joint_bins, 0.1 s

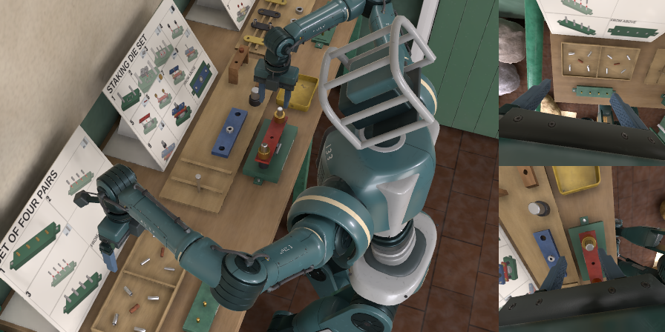R joints 110 56 -106 121 -80 85 -37, 383 -218 145, 0 1 -100, -99 -16 -1, 58. L joints -19 119 28 92 118 -95 15, 411 436 283, 0 0 -100, 0 -100 0, 110. Torso joints 387. Base. Camera -191 1102 1608, 28 -57 -77, -89 -46 2

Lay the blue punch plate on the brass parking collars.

123 115 128 114 125 126 126 154 129 128 128 129 128 128 128 255 128 128 128 128
